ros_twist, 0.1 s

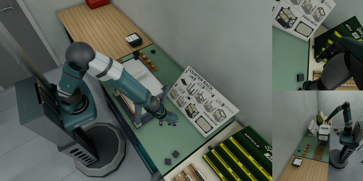R 464 -340 1075, -11 -15 -98, 90 -44 -3, 34, tips 16 13 124, 16 80 125, 7 44 74. Base. Camera 164 -531 1908, 25 48 -84, 88 -47 0

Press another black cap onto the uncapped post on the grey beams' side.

twist: {linear: {x: -0.036, y: -0.191, z: -0.224}, angular: {x: -0.07, y: 0.02, z: -0.13}}
gripper: {position: 0.034}
thumb: {thumb_x: 0.000, thumb_y: 0.000, thumb_z: 0.000}
index: {index_x: 0.000, index_y: 0.000, index_z: 0.000}
middle: {middle_x: 0.000, middle_y: 0.000, middle_z: 0.000}
cmd_vel: {linear: {x: 0.000, y: 0.000}, angular: {z: 0.00}}
